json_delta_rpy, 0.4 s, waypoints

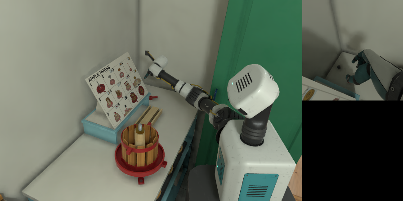R 423 -844 1031, 55 -14 -82, -31 -95 -5, 29, tips 15 17 124, 15 77 125, 6 44 74, -10 40 66, -21 39 59. Base. Camera 318 534 1727, 4 -84 -55, -100 -7 3

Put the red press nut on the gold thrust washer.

{"arm": {"position": {"x": -28.5, "y": -2.7, "z": -163.0}, "rotation": {"roll": -3.5, "pitch": -2.0, "yaw": -4.1}, "grip": 0.29, "thumb": {"thumb_x": -0.1, "thumb_y": 0.5, "thumb_z": 0.0}, "middle": {"middle_x": 0.1, "middle_y": 0.0, "middle_z": -0.3}, "ring": {"ring_x": 0.0, "ring_y": 0.0, "ring_z": -0.3}, "little": {"little_x": 0.7, "little_y": -0.8, "little_z": 0.0}}, "base": {"forward": -0.1, "left": 0.2, "turn_left": 0.0}}
